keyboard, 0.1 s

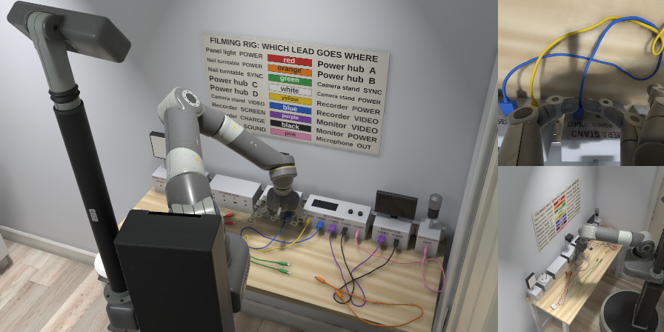R 51 1269 1398, 2 98 19, -94 -4 33, 5, tips 0 -16 157, 30 116 163, 0 13 159, -30 116 164. Base. Camera 1312, -3 59 81, 100 6 0

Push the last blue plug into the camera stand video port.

> r2 s1 z12 index 0 2 -1
